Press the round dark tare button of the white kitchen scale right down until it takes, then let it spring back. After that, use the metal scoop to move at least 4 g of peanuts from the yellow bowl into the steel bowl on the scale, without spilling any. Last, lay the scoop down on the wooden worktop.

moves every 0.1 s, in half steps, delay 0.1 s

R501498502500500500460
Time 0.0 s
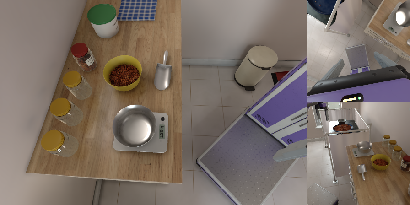C564 R567592256500600500434500575110e592547178

R492504509500506500460
R481514521500514500460
R469524534500524500460
R458532543500532500460
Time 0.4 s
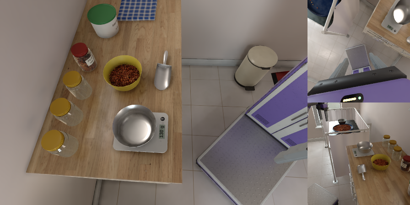C564 R564594259500600500440500580070e588547179

R453536547500536500460
R453536550500536503460
R455536549500536503476
R453536547501536502500
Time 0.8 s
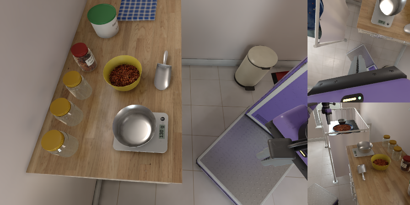C564 R553603270501600500466501594000e567553189

R453538547501536502500
R453538547501536502500
R453536547500536503500
R455536546498536501500
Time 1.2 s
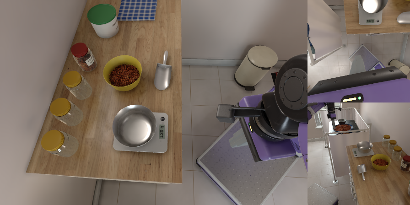C564 R544611279501600500490500599000e557559195

R455538546500536500500
R455538546501536502500e467510538
R455538546501536502500e473500536
R455538543500534503500e470512539
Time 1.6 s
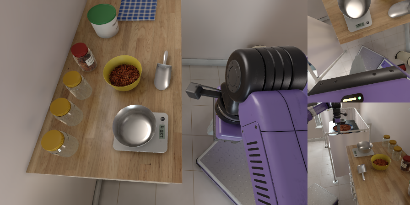C564 R532621290501600500521500598000e544564207

R455540543501534502500
R455540543501536502500
R457540542501536502500
R458540541501536502500
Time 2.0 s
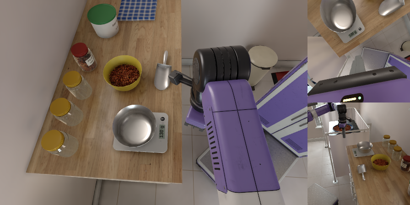C564 R524630299501600499544500590000e539570215

R460540539501536502500
R459542538500536503500
R460544536500536503500e483522535
R463542534501536502500
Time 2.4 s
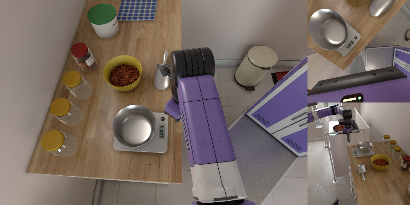C564 R514640307501600499567500575000e533578224

R463540531501536502500
R465538530501534502500
R465538530501534502500
R464542528501536502500
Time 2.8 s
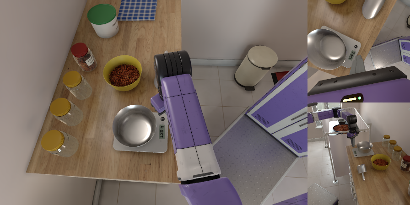C564 R506649314501600500584499554000e530583231

R471554522501530502500
R481572511500518503500
R490568503500508503500
R496548501
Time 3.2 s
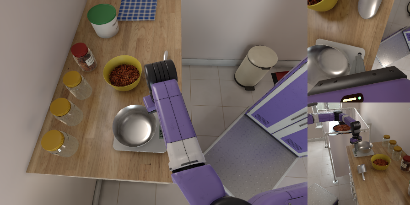C564 R500663318500600500593500537000e528591237

R500526500
hold
R502498499
hold
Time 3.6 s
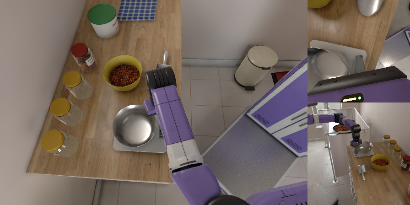C564 R499668318500600500593500537000e529596238

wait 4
R503494500
hold
hold
hold
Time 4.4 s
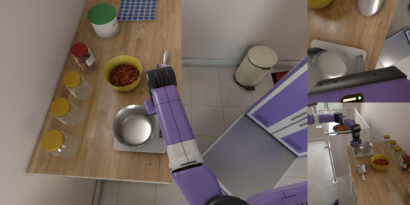C564 R500668318500600500593500537000e529595238

R504500499
R507504499
R507508499
R506508500
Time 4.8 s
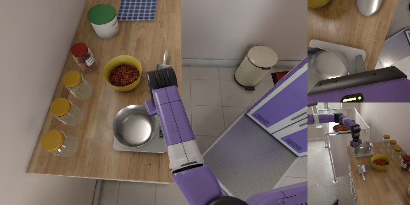C564 R500669318500600500593500537000e529596237

R506506500
R507506499
R504508499
R503510500
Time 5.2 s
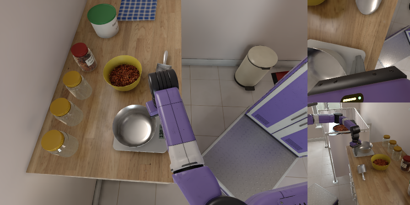C564 R501671318500600500593500537000e529597237

R503510500
R503508500
R500508500
R500510500
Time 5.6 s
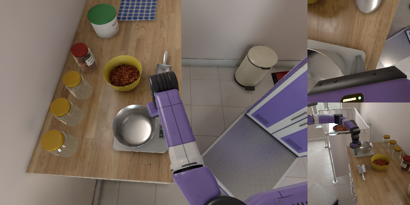C564 R501673318500600500593500537000e529599237

R502498499
hold
hold
hold
hold
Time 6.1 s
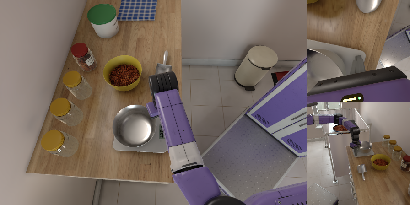C564 R501673318500600500593500537000e529599237

hold
R501468507
R503438519
R505428543500506500500
R506434566500510500540e483458564
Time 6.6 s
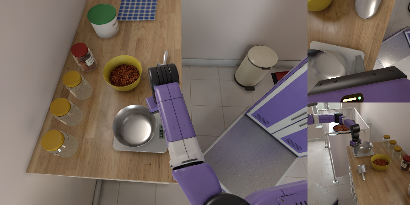C564 R501665321499600500593500537000e529596239

R507448586499516498540
R508462596500520500540
R507474599500522500536
R507482599500524500500
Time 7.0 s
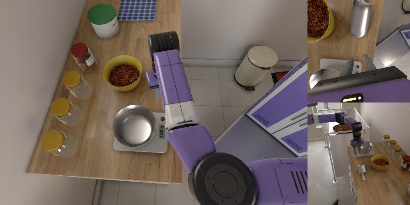C564 R502655340500600500597500524049e526589255

R507490601501522502500
R507498601501520502500e513494596
R509506600501520502500e517494601
R507512599501520502500e524498603
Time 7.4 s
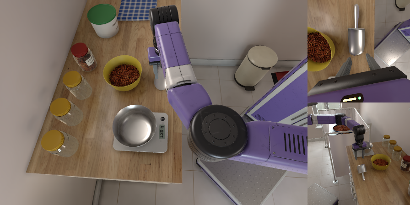C564 R504654362501600500600499508052e527588278

R507518599501520502500
R507514591501518502500
R505512556501510502500
hold
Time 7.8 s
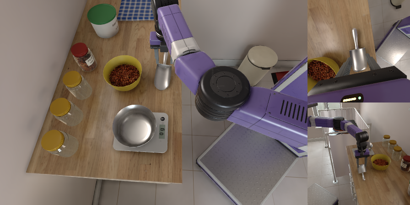C564 R505658383501600500600499493052e535589303

hold
hold
hold
R501506523500506500500e517498533
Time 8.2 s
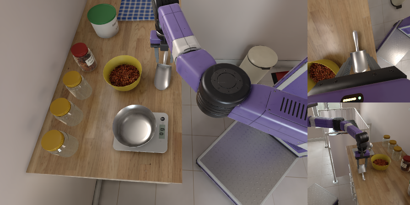C564 R505658383500600500600500493052e535589303

R502516546501512502500e530502561
R505542540500510503500e531518552
R501566517e520534527
R501562507
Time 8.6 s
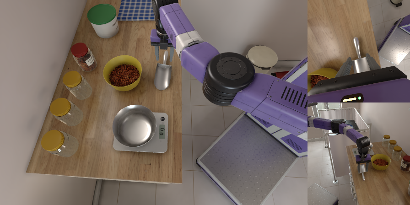C564 R505666390500600500599500487052e540591312

R501550502
R502532499
R502516499
R503506500
